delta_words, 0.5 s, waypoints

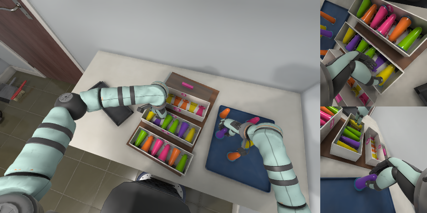R 255 661 180, -3 100 -4, -50 2 87, 17, tips 13 24 104, 17 53 105, 3 54 105. L -61 670 276, -49 82 31, -69 -58 44, 33, tips 11 -16 104, 18 -62 106, 3 -62 106. Base. Camera 760, -4 91 42, 100 5 0

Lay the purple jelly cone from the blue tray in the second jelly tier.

R left 81 up 73 away 23 tipnear 20 tipleft 17 close 15t501509497i500494498m500497499 L right 100 up 49 near 105 tipaway 14 cw 9 tipright 27 close 1t500501500i500500500m500500500 B500500500
